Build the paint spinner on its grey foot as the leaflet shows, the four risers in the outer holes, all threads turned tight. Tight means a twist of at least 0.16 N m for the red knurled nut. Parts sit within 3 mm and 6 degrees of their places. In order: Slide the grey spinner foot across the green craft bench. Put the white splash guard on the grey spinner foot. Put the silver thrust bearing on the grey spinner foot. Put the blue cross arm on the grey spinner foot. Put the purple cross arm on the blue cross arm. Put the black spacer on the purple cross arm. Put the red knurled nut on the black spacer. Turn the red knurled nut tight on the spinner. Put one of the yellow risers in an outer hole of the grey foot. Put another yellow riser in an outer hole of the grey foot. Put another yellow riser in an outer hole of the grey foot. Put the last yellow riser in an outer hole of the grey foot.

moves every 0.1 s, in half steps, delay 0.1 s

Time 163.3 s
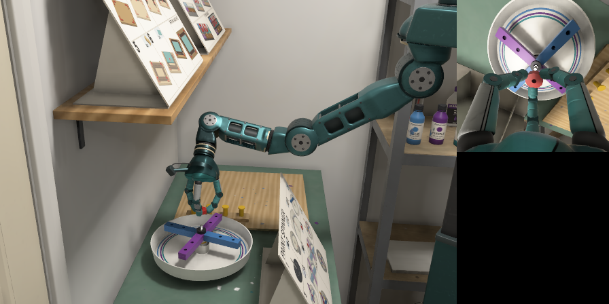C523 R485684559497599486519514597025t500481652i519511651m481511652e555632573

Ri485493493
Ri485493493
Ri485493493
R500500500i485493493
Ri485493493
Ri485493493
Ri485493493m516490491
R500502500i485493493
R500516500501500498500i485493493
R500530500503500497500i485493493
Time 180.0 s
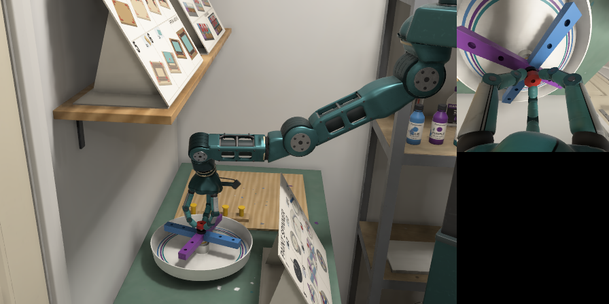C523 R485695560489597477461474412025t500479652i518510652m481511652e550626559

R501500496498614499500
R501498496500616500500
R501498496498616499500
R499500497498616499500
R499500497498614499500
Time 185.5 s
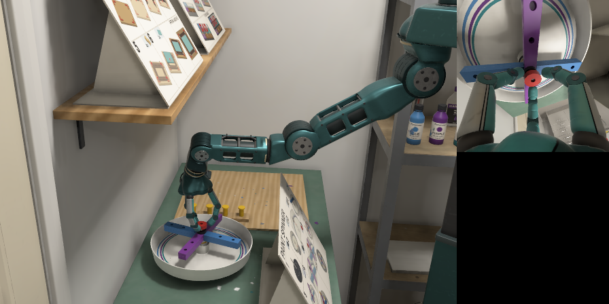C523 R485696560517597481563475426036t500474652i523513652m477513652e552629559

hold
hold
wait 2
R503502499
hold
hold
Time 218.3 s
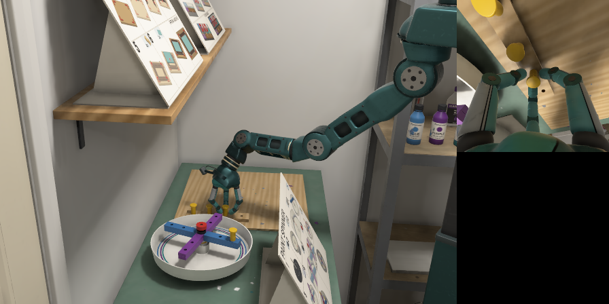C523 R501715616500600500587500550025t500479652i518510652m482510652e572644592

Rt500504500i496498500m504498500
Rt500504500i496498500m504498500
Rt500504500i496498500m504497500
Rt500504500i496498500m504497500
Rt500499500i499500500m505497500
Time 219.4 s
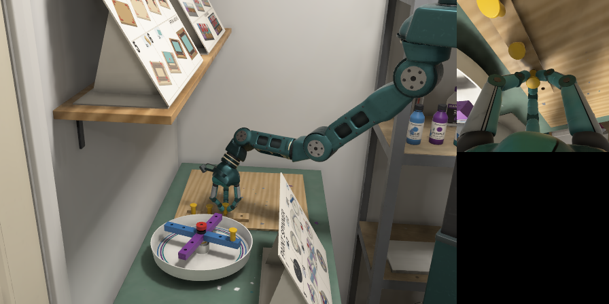C523 R501712616500600500586500551011t500486652i513507652m489507652e573645591

R491430455500468500500t500506497i491495495
R486434437500456500500t500507497i490494495m509495495
R484444424501448498500t500508497i489493494m510494494
R484454417499444497500
R482464415498442499500
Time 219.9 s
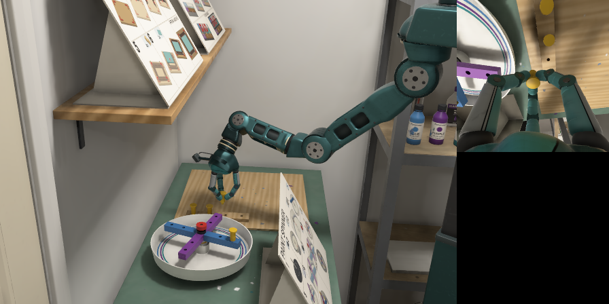C523 R499695603499600500566500575011t500486652i513507652m489507652e570644587

R483472419498442499500
R486482431498450499500
R489490446498464499500
R495498469498478499500
R497502489500490500500
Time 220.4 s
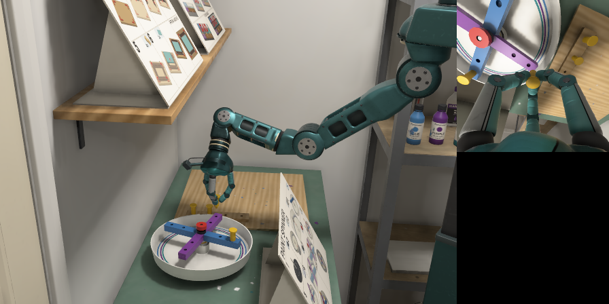C523 R495688584500600500526501597011t500486652i513507652m489506652e562638581

R499502497
hold
hold
hold
hold
R502512501
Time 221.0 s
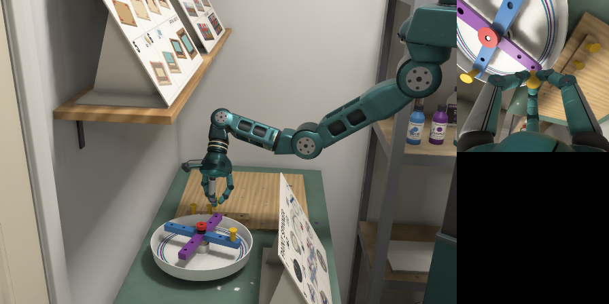C523 R494689582500600500521501598011t500486652i513507652m489506652e561638580

R504524499502500501500
R506528500503500503500
R502522501
R502518501
R500516500
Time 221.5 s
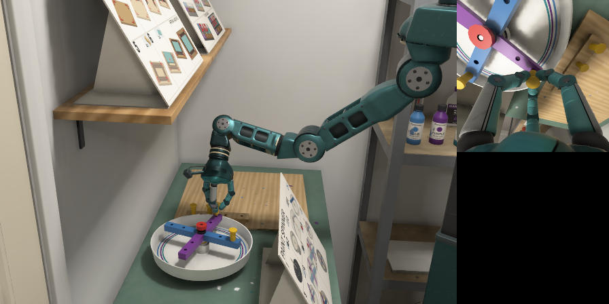C523 R495694582498600501522500598011t500486652i513507652m489506652e563640579

R500512500
R500508500
hold
R500502500i490493494
Ri490492494
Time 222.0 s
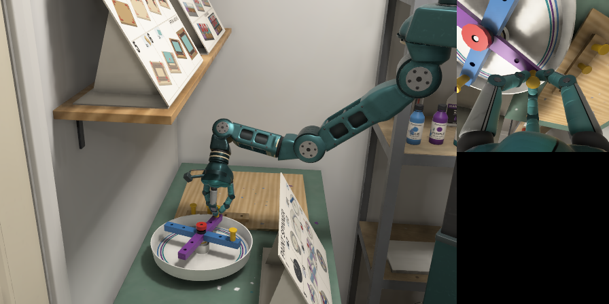C523 R495697582498600501521499598011t500486652i513507652m489506652e563640579

Ri490492494
Ri490492494
Ri490492494
Rt500506497i492494495m507496496
Rt500502499i497498499m502499499
Rt500499500i501500500m499500500
Rt500499500i501501500
Rt500498500i502501500m499501500
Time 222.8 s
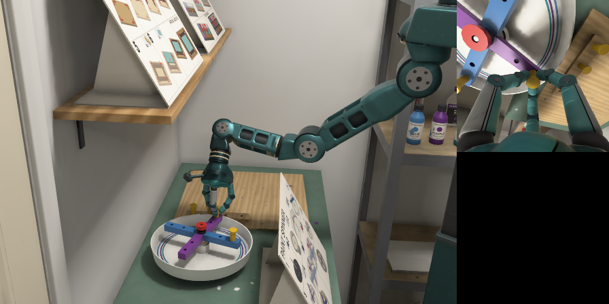C523 R495697582498600501522499598013t500485652i514508653m488507652e563640579

Rt500498500i502501500m498501500
Rt500494500i505503500m494503500
Rt500494500i505503500m493504500
Rt500495500
hold
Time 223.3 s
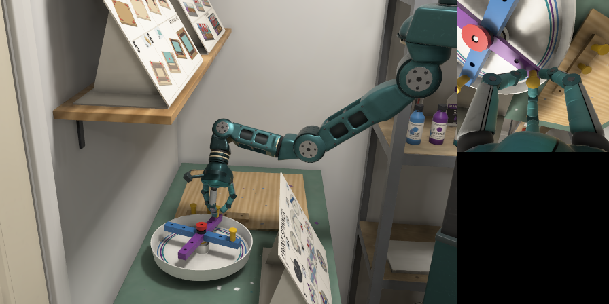C523 R495697582498600501522499598026t500478652i519511653m482510652e563640579

hold
hold
R499484504500504500500t500497500i503502500m498501500
R495468509500510500500t500492500i507504500m493504500
R487454523497526501500t500492500i507504500
R480450538497544503500
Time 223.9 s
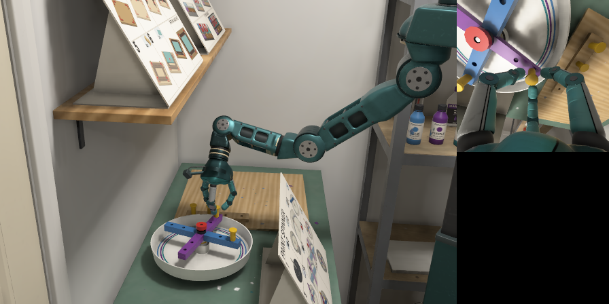C523 R494692584498600501527500596038t500472652i524514653m477513652e563639581

R472456550496558505500
R471468554494564505500
R468480555494564506500
R468486555496564507500
R469492553496566505500
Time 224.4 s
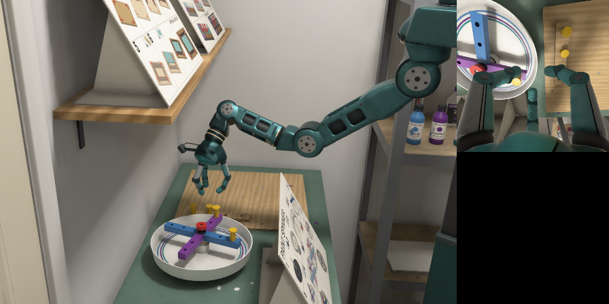C523 R487684596494600498569505573046t500469652i527516653m473516652e563638585

R469498553496566505500
R469504553496564505500
R469508553498564506500
R469516553498564508500
R472524550498560506500
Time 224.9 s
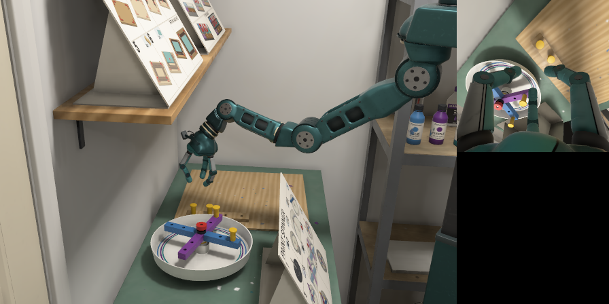C523 R478683612489599500598511515046t500469652i527516653m473516652e562635588

R481530534499542504500
R488528517499524502500
R496518507501510503500
R499506502
hold
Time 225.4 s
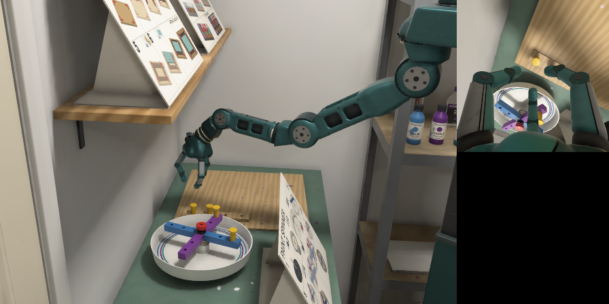C523 R474689618486599501598514488046t500469652i527516653m473516652e560633589

hold
R500502500
R500510500e497506501
R500526500e497522501
R500542500e497534501
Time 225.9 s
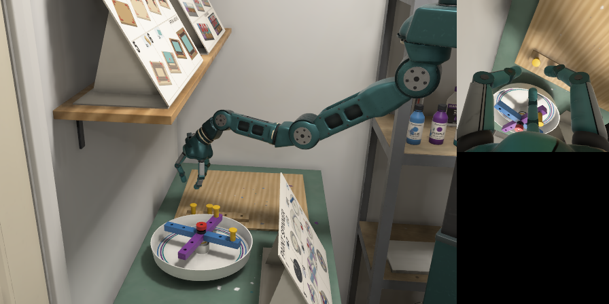C523 R474690618486599502598514488046t500469652i527516653m473516652e560634588

R500548500e497538501
R500544500e497538501
R500540500e500538500
R500534500e500538500
R500524500e500538500
